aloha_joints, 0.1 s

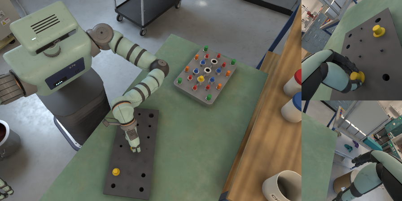R joints 154 95 -91 103 -124 118 -170, 508 -325 334, 0 0 -100, 98 -21 0, 81, tips 13 -10 103, 18 89 104, 3 90 105. L joints 90 41 -54 106 83 -108 98, 587 23 37, -1 0 -100, -98 22 1, 13, tips 12 -26 104, 20 -51 105, 6 -52 105. Torso joints 100. Base. Camera 845 -125 908, -37 35 -86, 68 74 1
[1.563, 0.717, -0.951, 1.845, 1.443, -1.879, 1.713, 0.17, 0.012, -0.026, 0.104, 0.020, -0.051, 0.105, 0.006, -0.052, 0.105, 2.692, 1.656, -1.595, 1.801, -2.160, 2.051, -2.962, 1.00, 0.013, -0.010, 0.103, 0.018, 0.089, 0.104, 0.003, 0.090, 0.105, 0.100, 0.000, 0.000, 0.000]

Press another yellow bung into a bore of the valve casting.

[1.574, 0.721, -0.948, 1.847, 1.459, -1.888, 1.717, 0.00, 0.013, -0.034, 0.102, 0.020, -0.050, 0.105, 0.005, -0.049, 0.104, 2.693, 1.656, -1.595, 1.801, -2.160, 2.051, -2.962, 1.00, 0.013, -0.010, 0.103, 0.018, 0.089, 0.104, 0.003, 0.090, 0.105, 0.100, 0.000, 0.000, 0.000]
